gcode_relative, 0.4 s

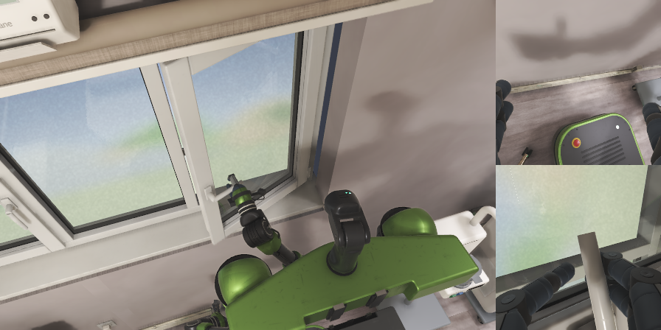R 518 156 1427, 90 11 -42, -42 -3 -91, 9, tips 0 -12 146, 12 15 148, -12 14 147. L 295 276 805, 54 -42 -73, -34 -90 27, 126, tips 0 75 145, 12 -74 147, -12 -74 147. Camera -248 267 2551, 58 -13 -80, -28 -96 -5

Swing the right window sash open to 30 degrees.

T1 G91 G1 X-41.7 Y-21.8 Z0.5 A0.0 B0.1 C4.4 S0.0
T1 M100 (index) 0.0 -2.1 -1.3
T1 M100 (middle) 0.0 -0.9 -1.3
T2 G91 G1 X0.1 Y0.2 Z0.0
